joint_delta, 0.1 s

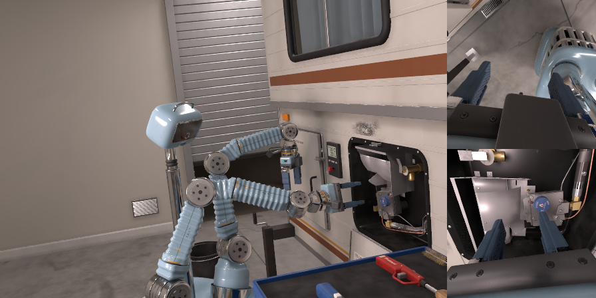R joints -77 41 -47 92 -34 -28 -58, 555 260 908, 66 75 0, 16 -14 -98, 53. L joints 57 -24 18 90 -8 101 -42, 233 432 885, 0 0 -100, 0 -100 0, 94. Torso joints 236. Camera 1019 -1194 1320, -56 82 -14, 83 55 -11

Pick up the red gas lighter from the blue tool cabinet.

R500495500498489520503503 L500500500499500501500500
